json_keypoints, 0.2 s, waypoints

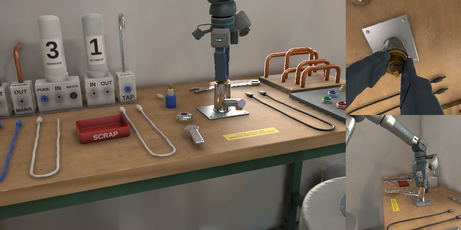R 545 154 114, 12 -7 -99, 88 -45 14, 23. Camera -399 479 360, 92 -16 -35, -19 -98 -3
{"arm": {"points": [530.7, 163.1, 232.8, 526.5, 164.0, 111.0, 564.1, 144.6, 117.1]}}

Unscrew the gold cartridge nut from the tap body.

{"arm": {"points": [530.9, 162.8, 232.5, 536.7, 159.1, 112.3, 555.8, 151.9, 115.2]}}
